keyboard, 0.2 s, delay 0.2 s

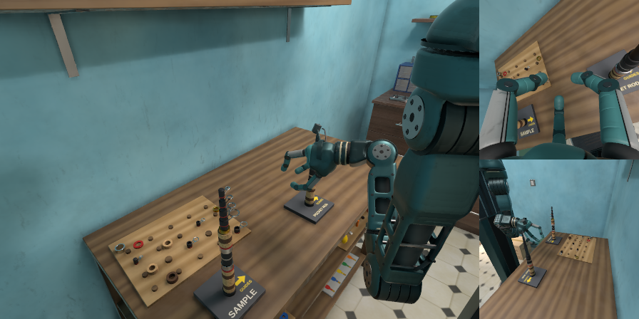R 146 423 656, -54 71 45, 76 65 -11, 45, tips 0 -31 152, 27 16 152, -27 15 152. Base. Camera 625, -2 49 87, 100 3 0

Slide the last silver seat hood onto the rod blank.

> a47 r5 q5 j2
